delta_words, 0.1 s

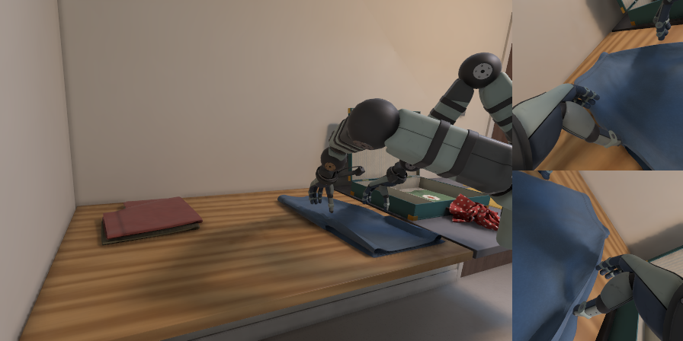R 436 324 995, 0 100 -1, -53 0 85, 72, tips 13 -3 104, 18 81 105, 4 81 105, -10 82 102. L 236 305 912, 17 98 5, 27 1 -96, 72, tips 13 3 104, 18 -81 105, 3 -81 105, -10 -82 102. Base. Camera 1156, 1 22 98, 100 -5 0

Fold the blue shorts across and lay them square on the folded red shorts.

R down 1 tipaway 0 open 1t500500500i500500500m500500500r500500500 L down 1 close 1t500500500i500500500m500500500r500500500
